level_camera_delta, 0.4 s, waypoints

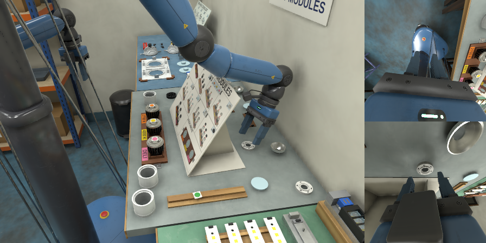R 216 558 731, -39 90 -20, 46 0 -89, 62. L -431 421 982, 0 100 0, 99 0 -15, 30. Base. Camera 605, -2 56 83, 100 4 0

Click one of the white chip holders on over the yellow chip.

R500515498 L514489510500500500511 B500500501
